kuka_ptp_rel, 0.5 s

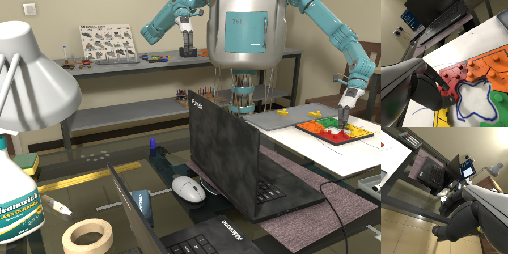R joints 36 46 -24 131 46 -94 33, 439 -230 290, 0 0 -100, 97 26 0, 31, tips 15 24 124, 24 70 125, 6 70 125. L joints 37 42 -37 60 72 -44 -33, 549 376 45, -1 0 -100, -90 44 1, 9, tips 14 -29 125, 15 -61 126, 6 -44 71. Torso joints 363. Base. Camera 1711 6 469, -91 -16 -37, -17 99 -1

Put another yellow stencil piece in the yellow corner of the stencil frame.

R: PTP_REL {A1 -0.04, A2 0.00, A3 0.00, A4 -0.20, A5 0.00, A6 0.14, A7 -0.13}
R: GRIP(31.9)
L: PTP_REL {A1 -20.33, A2 17.78, A3 -0.16, A4 30.43, A5 5.11, A6 7.19, A7 0.43}
L: GRIP(12.7)
L: SET_thumb({thumb_x 0.9, thumb_y -1.3, thumb_z 0.0})
L: SET_middle({middle_x 0.1, middle_y -0.1, middle_z 2.7})
